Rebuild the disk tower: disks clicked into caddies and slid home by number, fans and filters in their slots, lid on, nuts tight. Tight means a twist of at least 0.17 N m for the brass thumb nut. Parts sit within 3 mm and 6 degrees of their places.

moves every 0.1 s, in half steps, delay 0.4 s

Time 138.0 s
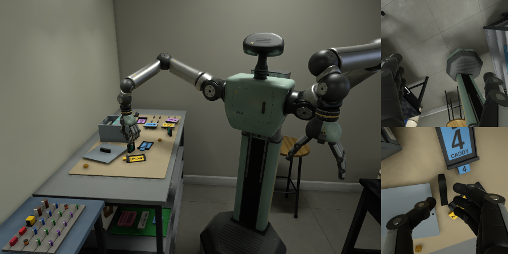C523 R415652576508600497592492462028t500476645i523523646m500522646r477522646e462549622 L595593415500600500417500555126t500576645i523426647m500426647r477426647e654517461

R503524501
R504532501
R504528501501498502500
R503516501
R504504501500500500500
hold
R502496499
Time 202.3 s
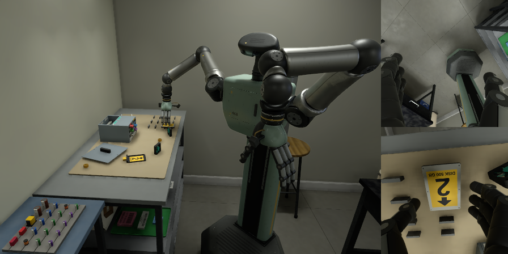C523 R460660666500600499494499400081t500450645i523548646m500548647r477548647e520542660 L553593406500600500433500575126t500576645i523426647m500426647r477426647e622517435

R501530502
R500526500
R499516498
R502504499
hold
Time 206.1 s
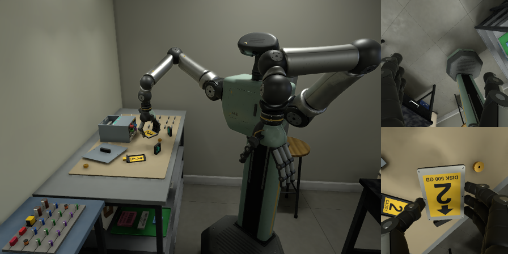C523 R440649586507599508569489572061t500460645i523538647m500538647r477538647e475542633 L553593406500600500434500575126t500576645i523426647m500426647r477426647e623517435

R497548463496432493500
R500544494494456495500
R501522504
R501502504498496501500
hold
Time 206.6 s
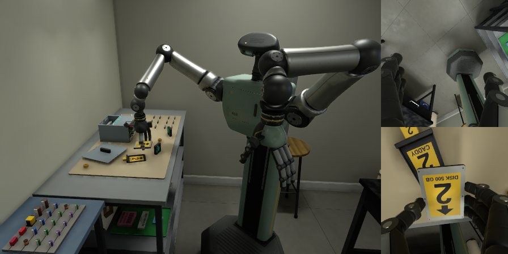C523 R438654560509599511494489599061t500460645i523538647m500538647r477538647e464536603 L553593405500600500433500575126t500576645i523426647m500426647r477426647e623517435

hold
R486504496501502502500
R470510492
R464514492
R466516492
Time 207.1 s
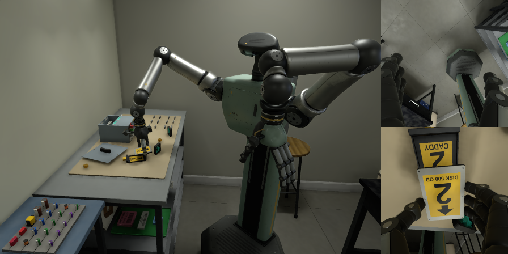C523 R438660559509599511474492596061t500460645i523538647m500538647r477538647e462538599 L553593406500600500433500575126t500576645i523426647m500426647r477426647e623517435

R478522496
R489524499
R496516499
R497504499
R501500496
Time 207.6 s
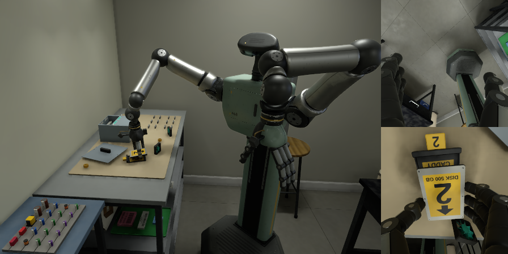C523 R430664557508599511475491596061t500460645i523538647m500538647r477538647e459541594 L553593405500600500433500575126t500576645i523426647m500426647r477426647e623517435

R501498491498500501500
R499498496491502499500
R498500501484502497500
R499500504
hold
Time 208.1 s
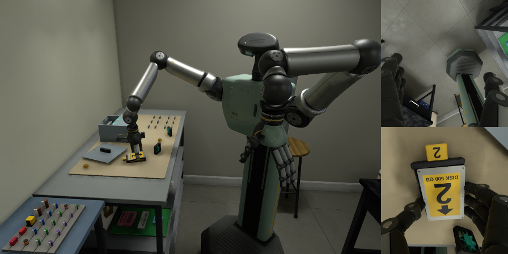C523 R428668556508599511475491596061t500460645i523538647m500538647r477538647e458543592 L553593406500600500434500575126t500576645i523426647m500426647r477426647e623517435

hold
R502498499
Rt500513498i500492499m500493499r500492499
R501500502498500501500t500504500i500497500m500498500r500497500
Rt500499500i500501500m500501500r500501500
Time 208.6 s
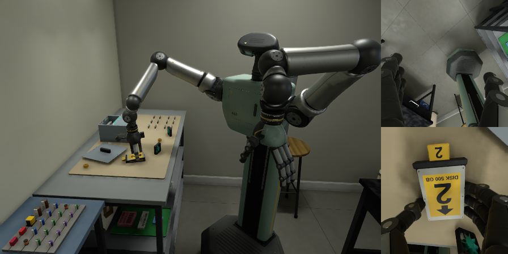C523 R428668556510599504475499597061t500460645i523538647m500538647r477538647e458545596 L553593406500600500433500575126t500576645i523426647m500426647r477426647e623517435

R501498502
R501498502501500502500i500501500m500501500r500501500
Rt500499500i500501500m500501500r500501500
R503494501499500503500t500497500i500503500m500503500r500503500
R503484501497500509500t500493500i500507500m500507500r500507500
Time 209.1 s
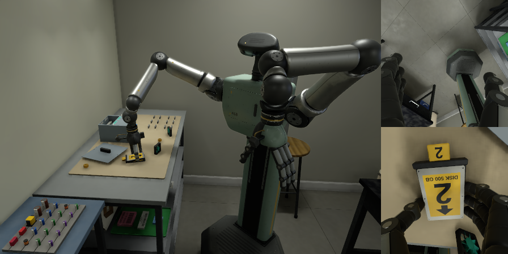C523 R428669555510599503475500597063t500458645i523539647m500539647r477539647e458545597 L553593405500600500433500575126t500576645i523426647m500426647r477426647e623517435

R503478503495500516500t500491500i500510500m500510500r500510500
R504482501496500514500t500492500
hold
hold
R500500500
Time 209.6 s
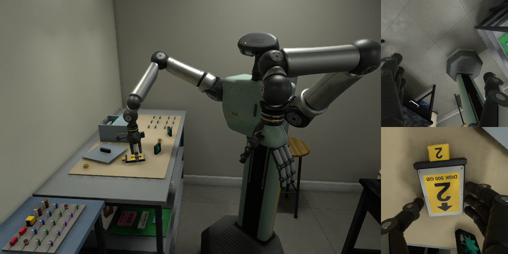C523 R427667556506600502475500597069t500456645i523542647m500542647r477542647e459544599 L553593405500600500433500575126t500576645i523426647m500426647r477426647e623517435

hold
hold
R503498503
hold
hold
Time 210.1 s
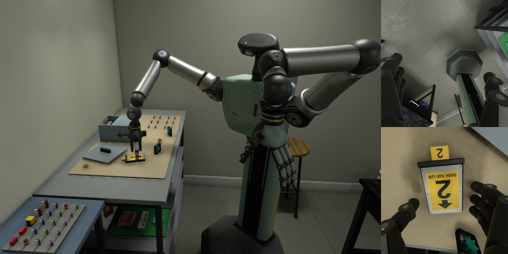C523 R427665555500600500475500597084t500448645i523550647m500550647r477550647e460543602 L553593405500600500433500575126t500576645i523426647m500426647r477426647e623517435

hold
R504500480
R506500458
R507502443
R507504443
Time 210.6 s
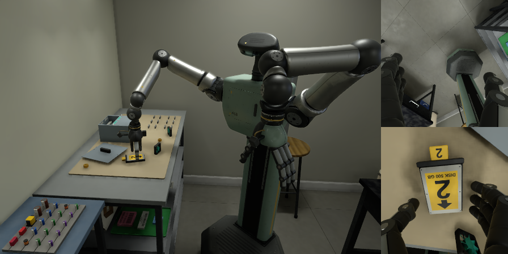C523 R427666556500600500475500597084t500448645i523550647m500550647r477550647e460543602 L553593405500600500433500575126t500576645i523426647m500426647r477426647e623517435

R505514463
R504522486
R501526497
R501534502
R501534504495498497500
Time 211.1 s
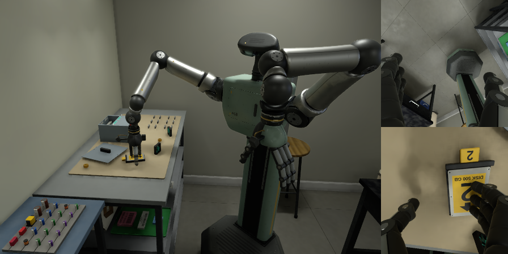C523 R429667544500600501475500597084t500448645i523550647m500550647r477550647e458543593 L553593405500600500433500575126t500576645i523426647m500426647r477426647e623517435

Rm500496501r500496501
Ri500495501m500495501r500495501
Rm500494501r500494502
R500524508i500494501m500493501r500493502
R499502509i500493502m500493502r500492502
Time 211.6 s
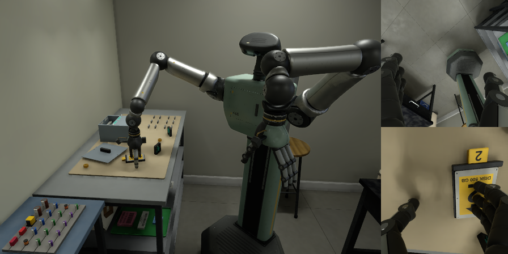C523 R429668542499600505475495597088t500448645i523554646m500554646r477554646e457544587 L554593405500600500433500575126t500576645i523426647m500426647r477426647e623517435

R493476513m500493502e505496551
R463458528489504499500m500494501r500494501
R436454545496508499500i500500499m500501500r500501500
R435478545498508501500i500503499
R448504535500506500500m500504499r500504499
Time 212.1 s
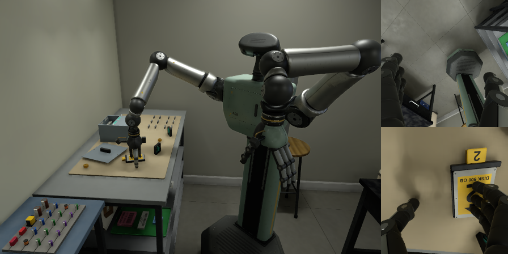C523 R428668543500600504475496597084t500448645i523550647m500550647r477550647e458544587 L553593405500600500434500575126t500576645i523426647m500426647r477426647e623517435

R472512519
R492504507
hold
hold
hold
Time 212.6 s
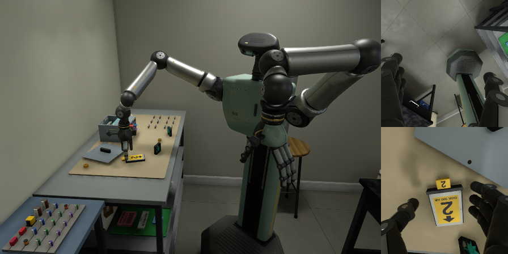C523 R414663552501600502481498598084t500447645i523550647m500549647r477549647e458543594 L553593406500600500433500575126t500576645i523426647m500426647r477426647e623517435

hold
R501500497
hold
hold
hold
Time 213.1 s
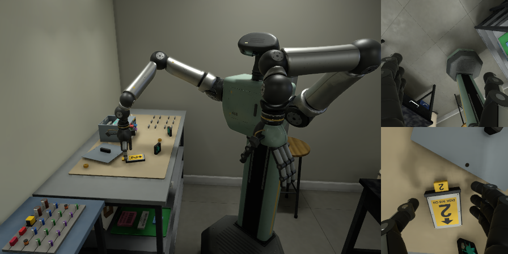C523 R413663553501600502481498598085t500448645i523550646m500551646r477551646e458544594 L553593406500600500433500575126t500576645i523426647m500426647r477426647e623517435

R503512501
R502526499
R500532500
R500528500
R503518501
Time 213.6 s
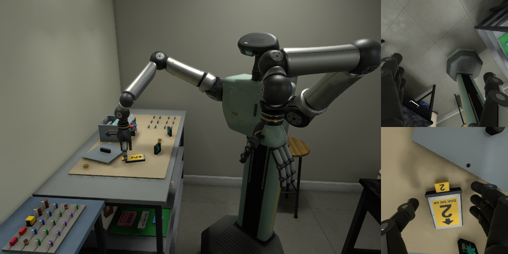C523 R413663552501600502481498598085t500448645i523550646m500551646r477551646e458544593 L553593405500600500434500575126t500576645i523426647m500426647r477426647e623517435

hold
hold
hold
Rt500504500i500498500m500498500r500498500
Rt500507500i500495500m500494500r500494500
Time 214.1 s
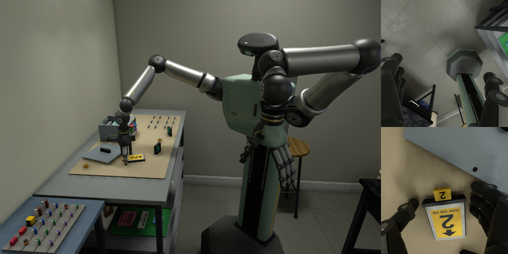C523 R413670552501600502481499598085t500448645i523550646m500551646r477551646e456548591 L553593405500600500434500575126t500576645i523426647m500426647r477426647e623517435

Rt500511500i500491500m500491500r500491500
Rt500511500i500489500m500489500r500489500
Rt500509500i500488500m500488500r500488500
Rt500502500i500488500m500488500r500493500
Rt500495500i500488500m500501500r500501500
Ri500488500
Ri500488500
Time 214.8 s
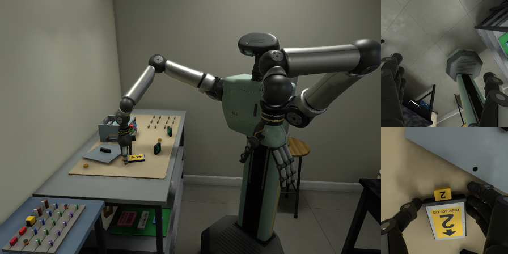C523 R413670552501600501481499598071t500454645i523543646m500543646r477543646e456548591 L553593405500600500433500575126t500576645i523426647m500426647r477426647e623517435

Rt500515499i500497499m500492499r500492499
Rt500529495i500493497m500484498r500484498
Rt500540491i500489496m500478497r500478497
R503494503501502502500t500536491
R502474508501506502500t500537490i500490497m500473495r500476496
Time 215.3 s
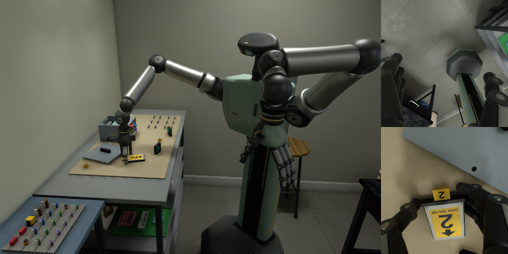C523 R413670552501600502481499598072t500452645i523526647m500542647r477542646e456548591 L553593406500600500434500575126t500576645i523426647m500426647r477426647e623517435

R502448514500512500500m500471494r500476496
R506420532498534501500t500535490
R506400553497556503500m500470494r500483498e532466576
R509392562499566503500e536472581
R508392565498570501500
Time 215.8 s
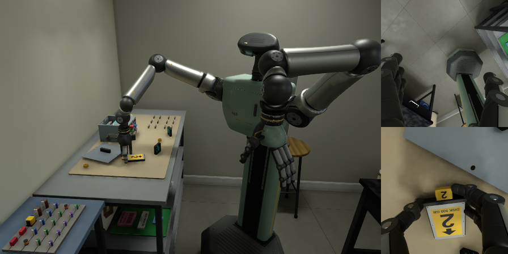C523 R413668553500600502482498598065t500459645i523519644m500542647r477540646e457547592 L553593405500600500433500575126t500576645i523426647m500426647r477426647e623517435

R506392565498572501500
R508392565498570501500
R508390565498570501500e545464538
R508390565498572501500e552446518
R508390567498572501500e556436506
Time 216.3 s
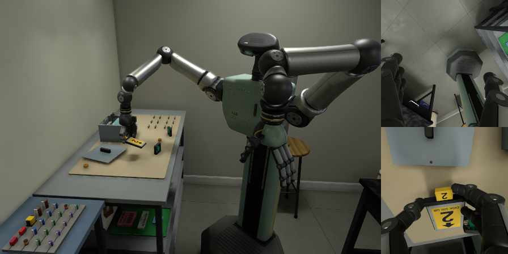C523 R414643566499600500531500595065t500459645i523519644m500542647r477535647e466538612 L553593406500600500434500575126t500576645i523426647m500426647r477426647e623517435

R511394568498572501500e555440502
R517402574498582501500e558446505
R524420578496588499500e559456509
R532438584496594499500e557472522
R539458584496594499500e556482526
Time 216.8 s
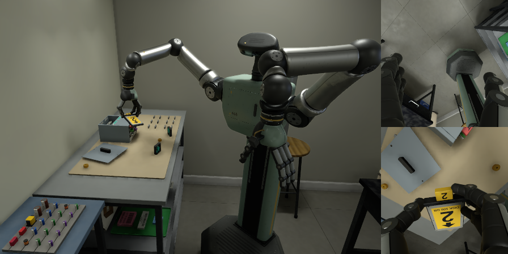C523 R415615583498600499583503555065t500459645i523519644m500542647r477535647e480527624 L553593406500600500433500575126t500576645i523426647m500426647r477426647e623517435

R543476583494594500500e554490533
R545488584494596500500e557496537
R549496583493596498500e553508542
R549504583493596498500e554508538
R548524581493594498500e549518543
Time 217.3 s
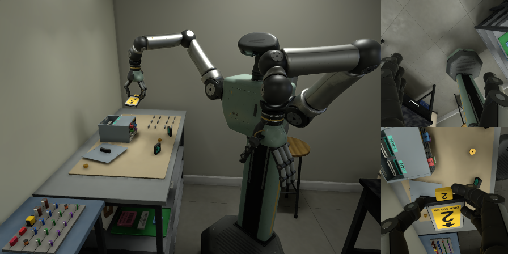C523 R422596605496600498597503475065t500459645i523519644m500542647r477535647e497518630 L553593406500600500433500575126t500576645i523426647m500426647r477426647e623517435

R547548578495590497500e542536554
R535578558495568497500e525552555
R522602537497542499500
R510616518500520500500
R503616503
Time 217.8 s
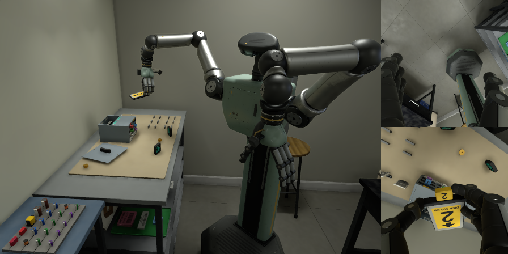C523 R434597627494600496540498408065t500459645i523519644m500542647r477535647e513520642 L553593406500600500434500575126t500576645i523426647m500426647r477426647e623517435

R501616497
R504610499
R504592501
R503564501
R502532499
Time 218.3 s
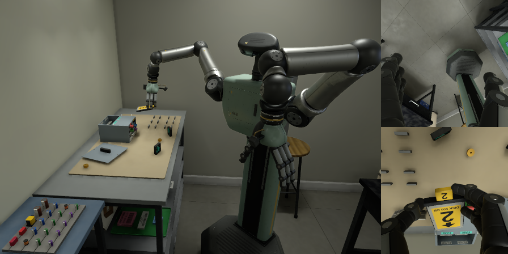C523 R438625636494600496504496400065t500459645i523519644m500542647r477535647e514535655 L553593406500600500433500575126t500576645i523426647m500426647r477426647e623517435

R504506499
hold
hold
hold
hold
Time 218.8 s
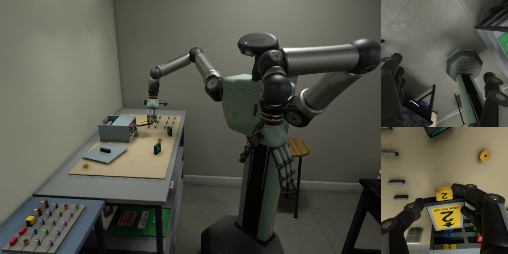C523 R438647636494600496505496400065t500459645i523519644m500542647r477535647e509544658 L553593406500600500433500575126t500576645i523426647m500426647r477426647e623517435

R503494501495500518500
R504492501493500531500
R499492503495500525500
R486494502
R475498501499500503500
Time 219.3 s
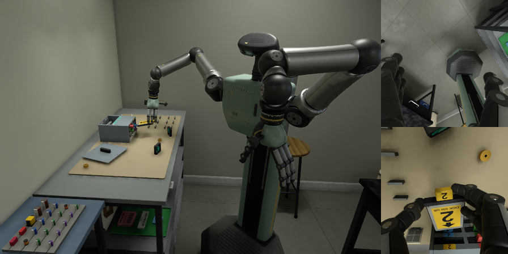C523 R438647636493600495505496400065t500459645i523519644m500542647r477535647e509544658 L553593406500600500433500575126t500576645i523426647m500426647r477426647e623517435

R475500501
R487498506
R499496509501502502500
R499494498501512502500
R491494486500522500500
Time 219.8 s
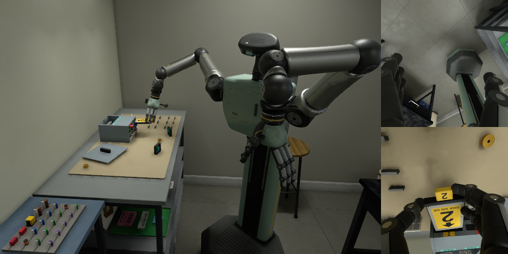C523 R434646636479597492506493400065t500459645i523519644m500542647r477535647e516544661 L553593405500600500433500575126t500576645i523426647m500426647r477426647e623517435

R483498484500522500500i500491498m500469493r500482496
R480498489501514502500
R488498495501508502500
hold
hold
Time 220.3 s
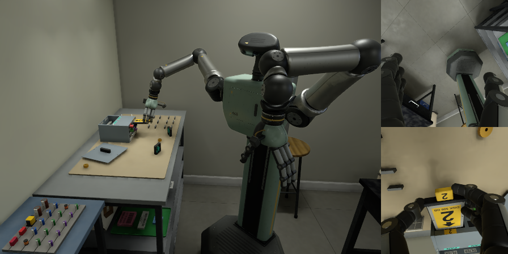C523 R431646635478597494497493400065t500459644i523519644m500542647r477535647e513546660 L554593405500600500433500575126t500576645i523426647m500426647r477426647e623517435

hold
R484498501
R461500504
R453502504
R456500501
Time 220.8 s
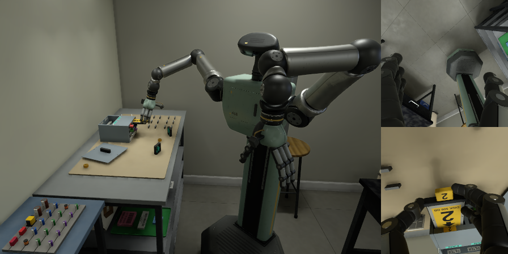C523 R429646634477597495492493401065t500459644i523519644m500542647r477535647e511547660 L553593406500600500434500575126t500576645i523426647m500426647r477426647e623517435

R475498501
hold
hold
hold
hold
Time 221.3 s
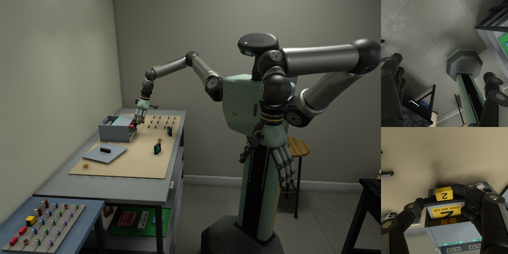C523 R418647634478597495492493401065t500459644i523520644m500542647r477535647e503550658 L553593406500600500434500575126t500576645i523426647m500426647r477426647e623517435

hold
R498498501500500500500t500518497i500495499m500484498r500491498
R498498501t500501500i500499500m500500501r500500501
R500498500t500499500i500501500m500501500r500501500
R502496499r500501500
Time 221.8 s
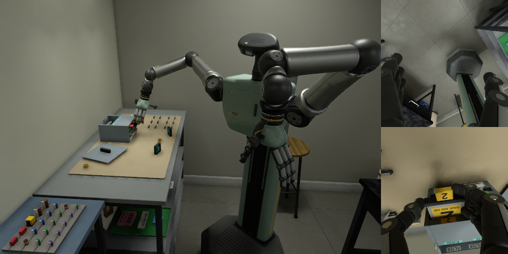C523 R418647634477597495492493401065t500459644i523520644m500542647r477535647e502550658 L553593406500600500433500575126t500576645i523426647m500426647r477426647e623517435

Rt500499500i500501500m500500499r500502500
Ri500501500m500501500
Rt500496500i500506500m500504500r500506500
Rt500491500i500514501m500509500r500511500
Rt500488500i500521501m500511499r500516499
R504498499501500496500t500491500i500522501r500511499
R508502498507496475500t500496500i500518500m500504499
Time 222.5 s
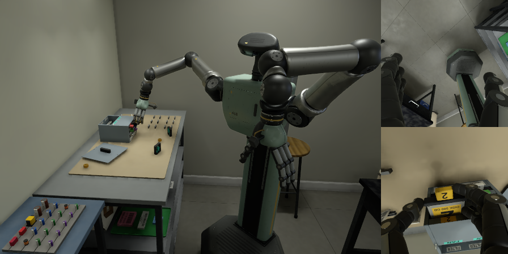C523 R417647635478597495492493401070t500457645i523522645m500545647r477536647e501550658 L553593406500600500434500575126t500576645i523426647m500426647r477426647e623517435

R519508492509492455500t500501500i500511500m500499500r500501500
R538510486506494465500t500501500e447506470
R555504489m500497500e507476496
R568496508m500497500e543462512
R570494529m500497500
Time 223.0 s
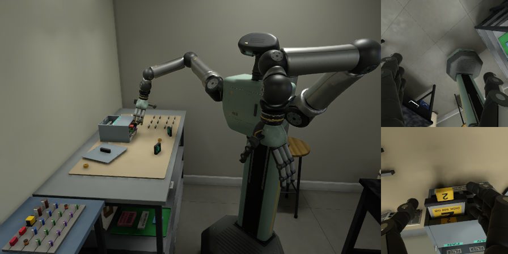C523 R418647635485599497493496400091t500447645i523545646m500556646r477551646e497551656 L554593406500600500433500575126t500576645i523426647m500426647r477426647e623517435

R547498550m500497500
R521500561
R498500547
R486500528
R472498511
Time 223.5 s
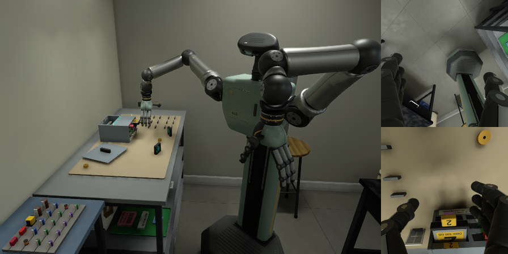C523 R432649636500600500495500400087t500448645i523550646m500553646r477550647e498546654 L554593406500600500434500575126t500576645i523426647m500426647r477426647e623517435

R459496504
R457496503
R461496504
R477498501
R491498499
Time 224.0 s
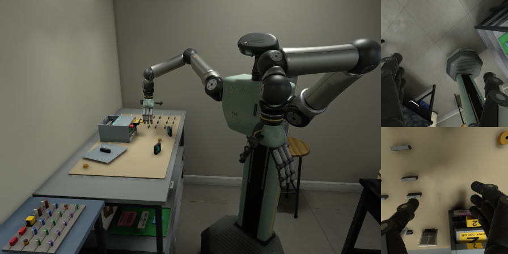C523 R431649646501600499495499400085t500448645i523550646m500551646r477550647e499546654 L553593406500600500434500575126t500576645i523426647m500426647r477426647e623517435

R498496501
R497496503
R492498502
R490498501
R494498500
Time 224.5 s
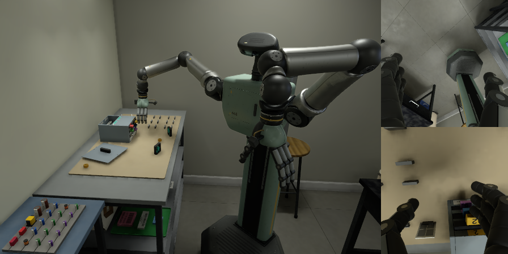C523 R422649646501600499495499400085t500448645i523550646m500551646r477550647e492549652 L553593406500600500434500575126t500576645i523426647m500426647r477426647e623517435

hold
hold
R523498487500496500500t500501500i500497500m500498500r500498500
R543498470500488500500t500505500i500494500m500494500r500495500
R551498434499470498500t500508500i500491500m500491500r500491500
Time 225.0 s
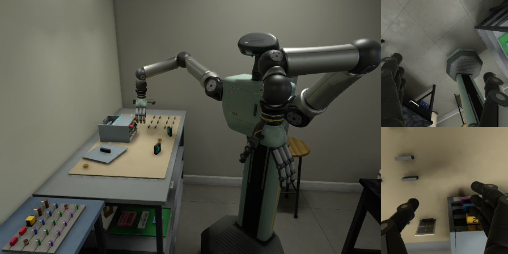C523 R420649647501600499495499400085t500448645i523550646m500551646r477550647e490550651 L553593406500600500433500575126t500576645i523426647m500426647r477426647e623517435

R551498400499452498500t500511500i500489500m500489500r500489500
R549498382499444498500t500510500i500488500m500488500r500488500
R547498381497444497500i500488500m500488500r500488500
R547498383497444497500t500506500i500488500m500488500r500488500
R547498383497442497500t500507500i500488500m500488500r500488500
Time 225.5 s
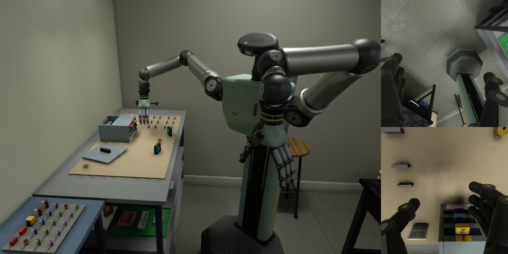C523 R427649639501600499506499400078t500451645i523545646m500546646r477546647e494547652 L553593406500600500434500575126t500576645i523426647m500426647r477426647e623517435

R549498382495442497500t500510500i500490500m500490500r500490500e463518482
R547500383495444497500t500512500i500496500m500495500r500495500e455506470
R547504383495446497500t500512500i500497500m500496500r500496500e447512464
R547510387495446497500t500504500i500498500r500497500e439538465
R537514409496456499500t500513496i500491498m500491498r500491498e447530464
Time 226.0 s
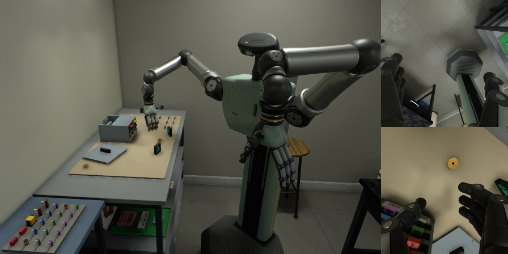C523 R440649607504600499557497418050t500461645i523529646m500530647r477530647e491547650 L553593406500600500434500575126t500576645i523426647m500426647r477426647e623517435

R526516435496468499500t500502500i500499500m500499500r500499500e460510464
R515510466497482499500t500504499i500499500m500499500r500499500
R507502489t500499502i500504501m500503501r500504501
Rt500499501
Rr500502500
